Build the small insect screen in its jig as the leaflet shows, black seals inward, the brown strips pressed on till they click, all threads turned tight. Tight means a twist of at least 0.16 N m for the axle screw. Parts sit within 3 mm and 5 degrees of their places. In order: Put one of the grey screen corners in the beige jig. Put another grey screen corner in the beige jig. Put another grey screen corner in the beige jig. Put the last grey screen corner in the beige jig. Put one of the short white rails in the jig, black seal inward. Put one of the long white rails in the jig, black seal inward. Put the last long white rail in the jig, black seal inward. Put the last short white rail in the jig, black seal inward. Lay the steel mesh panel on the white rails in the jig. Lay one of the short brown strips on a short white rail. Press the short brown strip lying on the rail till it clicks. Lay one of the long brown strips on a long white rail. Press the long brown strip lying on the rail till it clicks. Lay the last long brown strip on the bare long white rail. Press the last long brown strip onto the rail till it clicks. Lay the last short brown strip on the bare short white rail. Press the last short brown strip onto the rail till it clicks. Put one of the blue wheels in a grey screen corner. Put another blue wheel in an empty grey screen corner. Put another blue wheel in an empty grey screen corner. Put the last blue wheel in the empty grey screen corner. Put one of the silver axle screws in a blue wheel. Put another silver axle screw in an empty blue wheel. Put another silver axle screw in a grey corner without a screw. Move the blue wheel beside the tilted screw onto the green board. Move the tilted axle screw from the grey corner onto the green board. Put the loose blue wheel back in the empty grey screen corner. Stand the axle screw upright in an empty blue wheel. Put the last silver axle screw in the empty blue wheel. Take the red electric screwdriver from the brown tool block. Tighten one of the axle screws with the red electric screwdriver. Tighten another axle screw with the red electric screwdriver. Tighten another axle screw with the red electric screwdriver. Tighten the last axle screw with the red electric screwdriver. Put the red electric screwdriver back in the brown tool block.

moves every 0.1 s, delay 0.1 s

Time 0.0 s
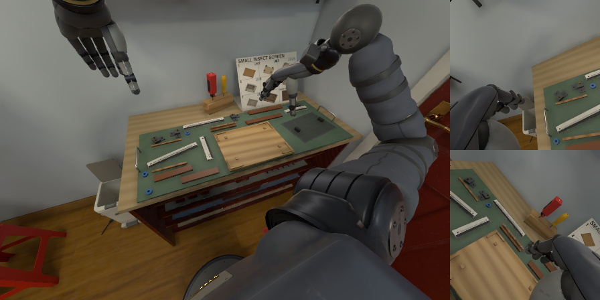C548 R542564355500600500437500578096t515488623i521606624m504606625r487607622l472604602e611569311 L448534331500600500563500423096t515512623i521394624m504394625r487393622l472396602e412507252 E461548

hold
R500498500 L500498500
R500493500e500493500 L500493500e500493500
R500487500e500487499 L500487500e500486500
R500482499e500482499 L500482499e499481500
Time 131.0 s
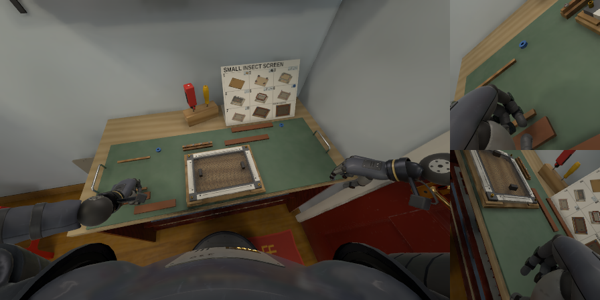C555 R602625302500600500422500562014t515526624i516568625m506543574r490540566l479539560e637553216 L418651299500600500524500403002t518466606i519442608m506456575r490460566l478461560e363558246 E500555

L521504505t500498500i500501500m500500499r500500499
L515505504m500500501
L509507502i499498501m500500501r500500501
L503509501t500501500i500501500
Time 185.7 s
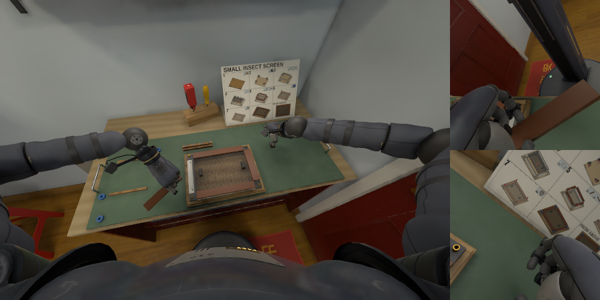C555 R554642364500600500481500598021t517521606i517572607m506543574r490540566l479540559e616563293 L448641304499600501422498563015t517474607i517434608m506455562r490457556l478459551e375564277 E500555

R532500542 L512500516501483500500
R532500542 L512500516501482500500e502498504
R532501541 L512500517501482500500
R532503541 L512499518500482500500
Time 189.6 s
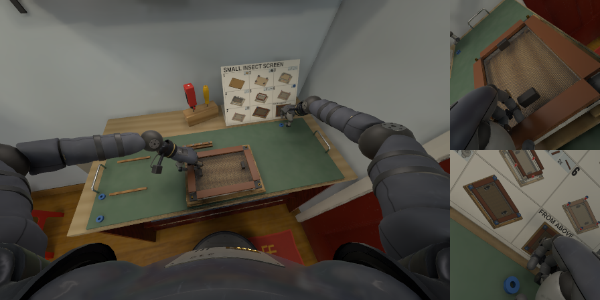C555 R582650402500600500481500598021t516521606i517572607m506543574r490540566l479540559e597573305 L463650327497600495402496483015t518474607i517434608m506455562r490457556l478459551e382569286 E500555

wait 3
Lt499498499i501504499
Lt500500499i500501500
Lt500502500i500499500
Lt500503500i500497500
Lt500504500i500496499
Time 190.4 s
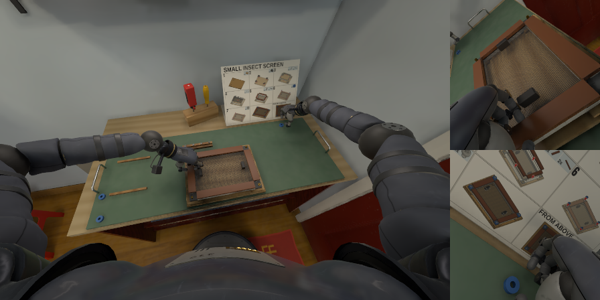C555 R582650402500600500481500598021t516521606i517572607m506543574r490540566l479540559e597573305 L463651327497600495402496483016t517475607i517433608m506455562r490457556l478459551e382569286 E500555

hold
Li499497500m500501504r500501502l500501502
Lt499500500m500502507r500502506l501502505
L500498500m500501508l500501504
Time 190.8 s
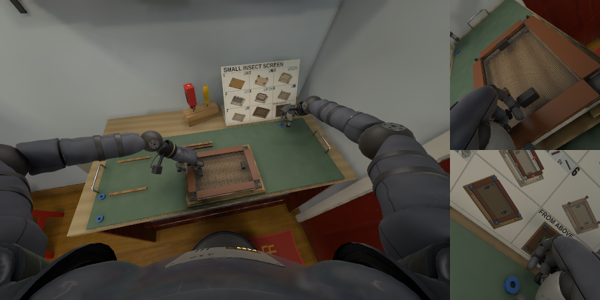C555 R582650402500600500481500598021t516521606i517572607m506543574r490540566l479540559e597573305 L463651327497600495402496483022t517479607i517429608m506455563r490458557l478459552e382569286 E500555

L500495500m500500506
L498493497500500499500m500500505r500500502l500500502
L494493491501499499500r500500502
L490496484503499498500
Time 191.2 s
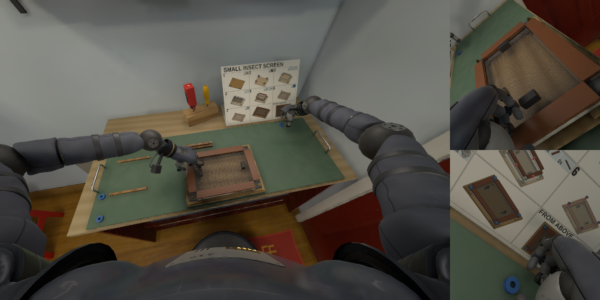C555 R582650402500600500481500598021t516521606i517572607m506543574r490540566l479540559e597573305 L462648326497600495402497482022t516479607i517428608m506457573r490459563l478460557e380567284 E500555

L488500480504499498500r500500502l501500502
L490503483503499498500r500500502
L495506492
L499509498r500500501l500500501
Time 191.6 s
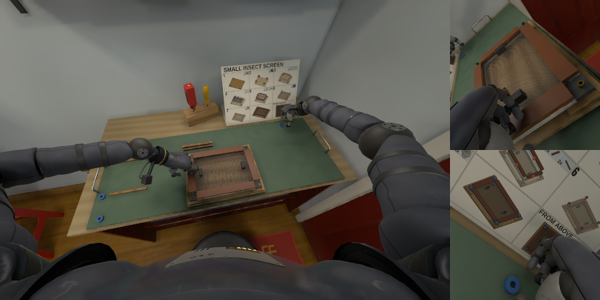C555 R582650402500600500481500598021t516521606i517572607m506543574r490540566l479540559e597573305 L458649319500600500402500481021t516479607i517428608m506457574r490459565l479460559e375567277 E500555

L500511500
L499513500
L497516499e504503505
L497516498499500502500i499497504
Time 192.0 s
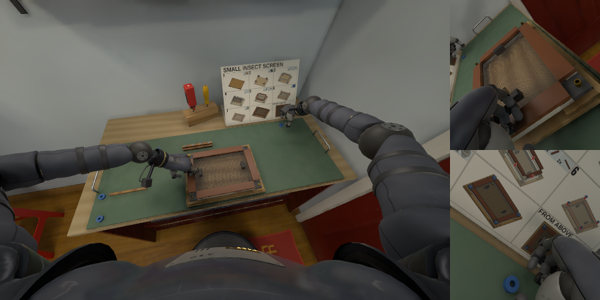C555 R582650402500600500481500598021t516521606i517572607m506543574r490540566l479540559e597573305 L459650320502600501402502481020t516479607i517431604m506457574r490459566l478460559e375568278 E500555

L496515498i499496506
L496515498i498495507
Li498494508
Li498492509
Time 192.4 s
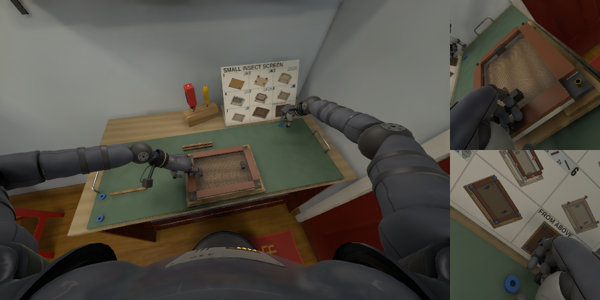C555 R582650402500600500481500598021t516521606i517572607m506543574r490540566l479540559e597573306 L459651320503600501402503480020t516479607i518432603m506457574r490459566l478460559e375568278 E500555

L495509498i497491510
L495499498i497490510
L492489504499499503500
L485481513499495502500i498492506
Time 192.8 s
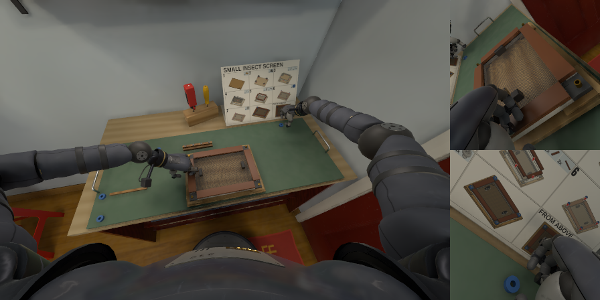C555 R582650402500600500481500598021t516521606i517572607m506543574r490540566l479540559e597573305 L458649319502600500402502480022t516479607i516427610m506457574r490459566l478460559e374566276 E500555

L476480524499493502500i500499500
L467488532500492501500i501505495
L463497535500491500500i501506495
L461501537500491500500i501504496
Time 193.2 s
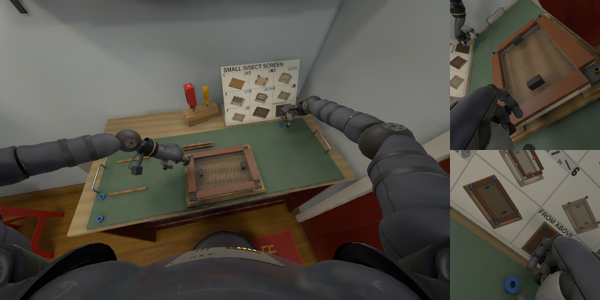C555 R582650402500600500481500598021t516521606i517572607m506543574r490540566l479540559e597573305 L446642330500600500405500470023t516479607i516426610m506457574r490459566l478460559e372563273 E500555

L461501538500491501500
L462500537500491501500e503500506
L463501536501491500500e504500508
L462504536501491500500
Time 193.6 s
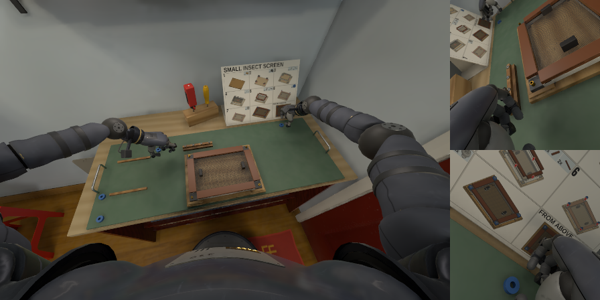C555 R582650402500600500481500598021t516521606i517572607m506543574r490540566l479540559e597573305 L429642347500600499410500457021t516478607i517428608m506457574r490459566l478460559e373564275 E500555

L468511531500491500500
L477521522500492501500
L488521512500495501500
L496511504
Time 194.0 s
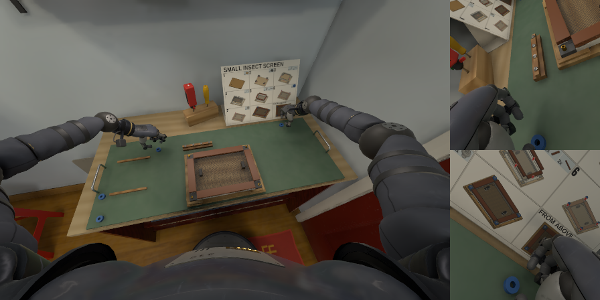C555 R582650402500600500481500598021t516521606i517572607m506543574r490540566l479540559e598573305 L417649358500600499416500446021t516478607i517428608m506457574r490459566l478460559e377568279 E500555

L499502500
hold
hold
L500508500501500500500
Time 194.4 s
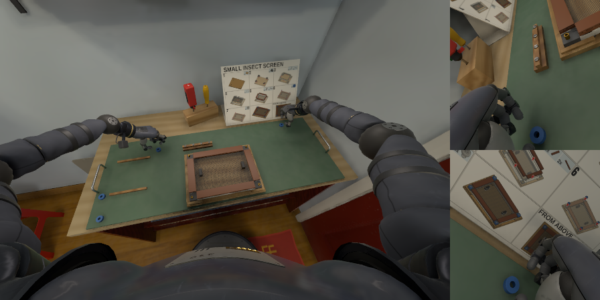C555 R582650402500600500481500598021t516521606i517572607m506543574r490540566l479540559e597573305 L416650359500600499416500445021t516478607i517428608m506457574r490459566l478460559e377569279 E500555

L500516500
L500516500
L501512500
L500509499
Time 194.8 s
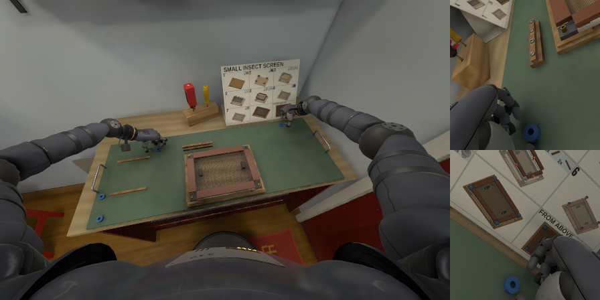C555 R582650402500600500481500598021t516521606i517572607m506543574r490540566l479540559e597573305 L416656359500600500416500445021t516478607i517428608m506457574r490459566l478460559e379572280 E500555

L500506499
L500503500
hold
hold
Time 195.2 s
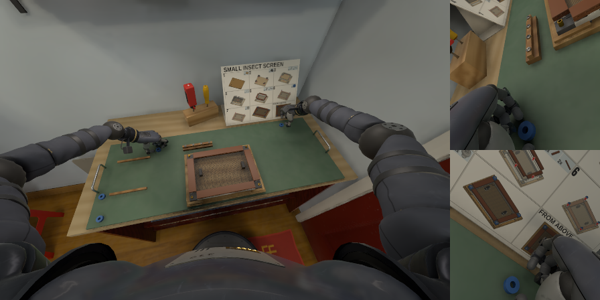C555 R582650402500600500481500598021t516521606i517572607m506543574r490540566l479540559e597573305 L416658359500600500416500445021t516478607i517428608m506457574r490459566l478460559e379573280 E500555

hold
Lt501498500i501505500
hold
Lt501496500i501505500
Li500505500
Lt500497500i500505500
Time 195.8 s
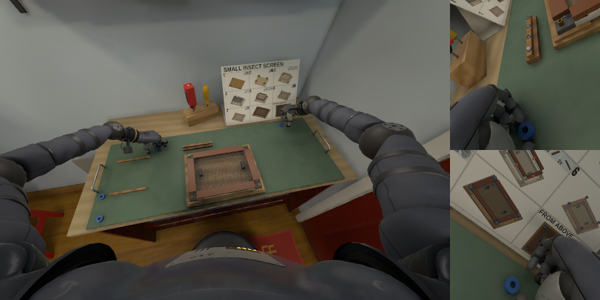C555 R582650402500600500481500598021t516521606i517572607m506543574r490540566l479540559e597573305 L416658359500600500416500445015t517475607i518434608m506457574r490459566l478460559e379573280 E500555

Lt500497500i500505500
Lt500497500i501505500
Lt500500499i500501499
Lt500498498i501502498m500500499r500500499l501500499
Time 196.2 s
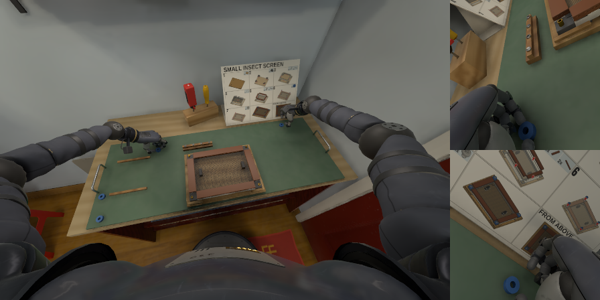C555 R582650402500600500481500598021t516521606i517572607m506543574r490540566l479540559e597573305 L416658359500600500416500445011t517473607i518438608m506457574r490459566l478460559e379573280 E500555

Lt500495497i501504497m500500497r500500497l501500497
Lt500495498i501505498
Lt501495499i501507498m500500497r500500497
L500496500t500496499m500500497r500500497l501500498
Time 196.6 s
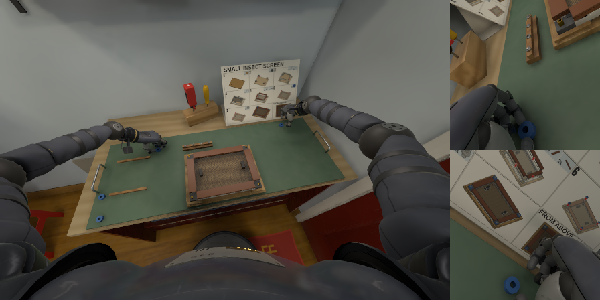C555 R582650402500600500481500598021t516521606i517572607m506543574r490540566l479540559e597573305 L416658359500600500416500445009t518471606i518437607m506457571r490459563l479460557e379573280 E500555

L500488500m500500497l501499498
L503479499500498500500m500500497r500500497l500499498e493483496
L509471496500494500500
L522472493500491500500m500500497r500499497l500500498
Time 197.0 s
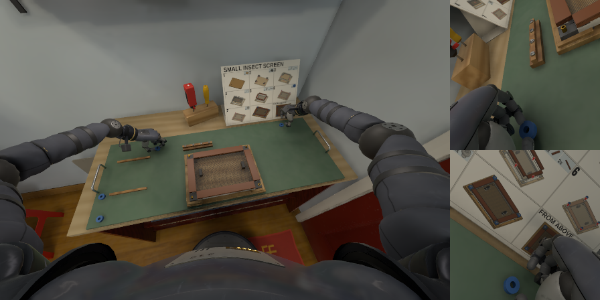C555 R582650402500600500481500598021t516521606i517572607m506543574r490540566l479540559e597573305 L417652359500600500418500443009t518471607i518438608m506457567r490459560l479459554e376567278 E500555

L537480488500489500500
L545489486500488500500m500500497r500499498l500499498
L546496485499488500500
L546499485499488500500e506502509
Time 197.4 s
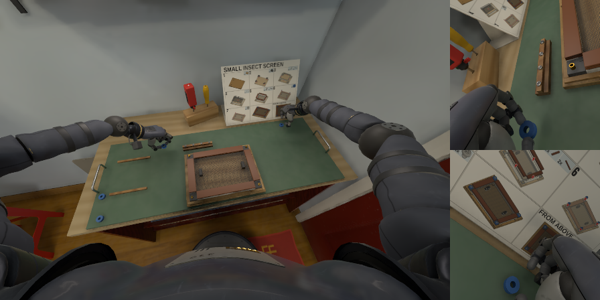C555 R582650402500600500481500598021t516521606i517572607m506543574r490540566l479540559e597573305 L431644354499600501427500432009t518471607i518438608m506457565r490459557l478459552e375562279 E500555

L545500486500488500500m500499499r500499499l500499499e507511508
L541500487500488499500
L532502491501490499500
L521504494501494500500
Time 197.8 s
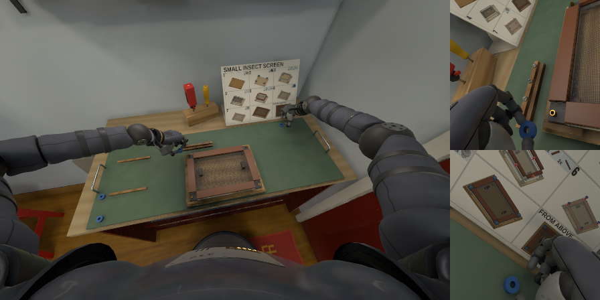C555 R582650402500600500481500598021t516521606i517572607m506543574r490540566l479540559e597573305 L450644348500600500439500420009t518471607i518438608m506456563r490458556l478458551e378565282 E500555

L510503497500497500500
hold
hold
L502506498
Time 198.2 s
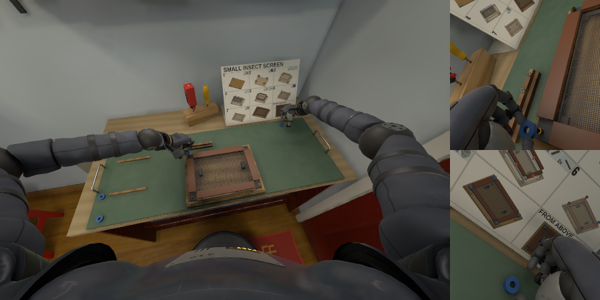C555 R582650402500600500481500598021t516521606i517572607m506543574r490540566l479540559e597573305 L456645346500600500444500417009t518471607i518438608m506456563r490458556l478458551e380568284 E500555

L505511497
L504510498
L501505500
L500503500
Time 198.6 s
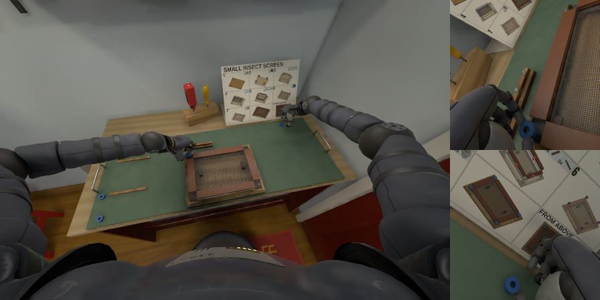C555 R582650402500600500481500598021t516521606i517572607m506543574r490540566l479540559e597573305 L457649346500600500444500417009t518471607i518438608m506456563r490458556l478458551e381571285 E500555

hold
L500501500
hold
L499500500
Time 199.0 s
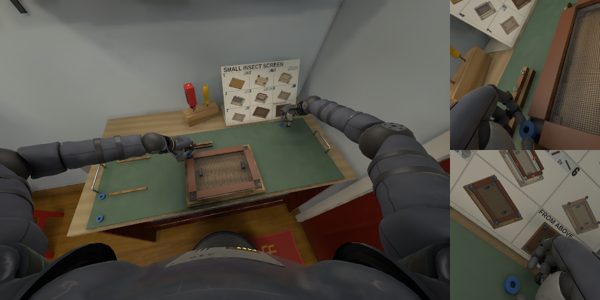C555 R582650402500600500481500598021t516521606i517572607m506543574r490540566l479540559e597573305 L457650346500600500444500417009t518471607i518438608m506456563r490458556l478458551e381571285 E500555

L499500500
L499500499
hold
L500501499
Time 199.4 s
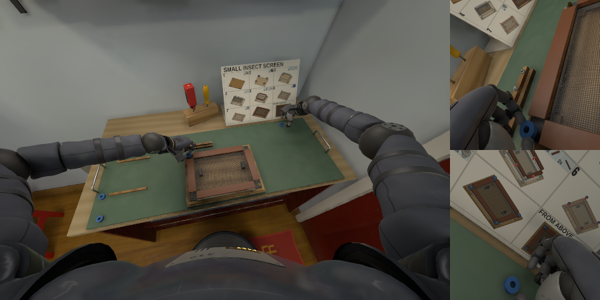C555 R582650402500600500481500598021t516521606i517572607m506543574r490540566l479540559e597573305 L457650346500600500444500417009t518471607i518438608m506456563r490458556l478458551e381571285 E500555

L501501500
hold
L500501500
hold
